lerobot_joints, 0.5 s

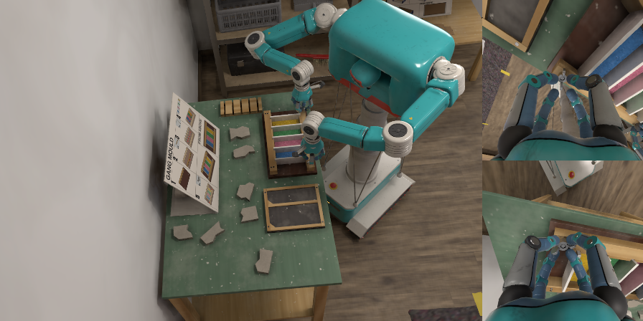R joints 50 51 -57 139 71 -101 73, 285 -189 45, 0 1 -100, 96 29 1, 18, tips 0 -16 123, 17 0 124, 0 16 123, -16 0 124. L joints 87 26 -81 83 -91 81 26, 466 31 67, 0 0 -100, 66 -75 0, 22, tips 0 18 123, 18 0 123, 0 -18 124, -18 0 124. Torso joints 441. Base. Camera 1224 668 1509, -32 -47 -82, -73 67 -11
{"right_j1.pos": 50.2, "right_j2.pos": 51.0, "right_j3.pos": -57.1, "right_j4.pos": 138.6, "right_j5.pos": 70.6, "right_j6.pos": -100.9, "right_j7.pos": 73.4, "right_grip.pos": 14, "right_thumb_x.pos": 0.0, "right_thumb_y.pos": -15.7, "right_thumb_z.pos": 123.2, "right_index_x.pos": 17.2, "right_index_y.pos": 0.0, "right_index_z.pos": 123.7, "right_middle_x.pos": 0.0, "right_middle_y.pos": 16.0, "right_middle_z.pos": 123.0, "right_ring_x.pos": -16.4, "right_ring_y.pos": 0.0, "right_ring_z.pos": 123.5, "left_j1.pos": 87.1, "left_j2.pos": 25.5, "left_j3.pos": -80.9, "left_j4.pos": 82.6, "left_j5.pos": -90.6, "left_j6.pos": 81.2, "left_j7.pos": 25.5, "left_grip.pos": 17, "left_thumb_x.pos": 0.0, "left_thumb_y.pos": 17.6, "left_thumb_z.pos": 123.3, "left_index_x.pos": 18.1, "left_index_y.pos": 0.0, "left_index_z.pos": 123.3, "left_middle_x.pos": 0.0, "left_middle_y.pos": -17.7, "left_middle_z.pos": 123.5, "left_ring_x.pos": -17.9, "left_ring_y.pos": 0.0, "left_ring_z.pos": 123.6, "t1.pos": 440.8, "forward.pos": 0.0, "left.pos": 0.0, "turn_left.pos": 0.0}

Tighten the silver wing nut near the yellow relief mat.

{"right_j1.pos": 50.0, "right_j2.pos": 51.2, "right_j3.pos": -56.9, "right_j4.pos": 138.4, "right_j5.pos": 70.5, "right_j6.pos": -100.9, "right_j7.pos": 73.7, "right_grip.pos": 14, "right_thumb_x.pos": 0.0, "right_thumb_y.pos": -15.9, "right_thumb_z.pos": 123.0, "right_index_x.pos": 4.2, "right_index_y.pos": 0.0, "right_index_z.pos": 117.7, "right_middle_x.pos": 0.0, "right_middle_y.pos": 16.5, "right_middle_z.pos": 123.1, "right_ring_x.pos": -10.4, "right_ring_y.pos": 0.0, "right_ring_z.pos": 121.5, "left_j1.pos": 86.3, "left_j2.pos": 25.2, "left_j3.pos": -81.4, "left_j4.pos": 82.3, "left_j5.pos": -91.3, "left_j6.pos": 80.5, "left_j7.pos": 19.5, "left_grip.pos": 18, "left_thumb_x.pos": 0.0, "left_thumb_y.pos": 17.8, "left_thumb_z.pos": 123.4, "left_index_x.pos": 17.9, "left_index_y.pos": 0.0, "left_index_z.pos": 123.3, "left_middle_x.pos": 0.0, "left_middle_y.pos": -17.4, "left_middle_z.pos": 123.3, "left_ring_x.pos": -17.8, "left_ring_y.pos": 0.0, "left_ring_z.pos": 123.6, "t1.pos": 440.8, "forward.pos": 0.1, "left.pos": 0.0, "turn_left.pos": 0.0}
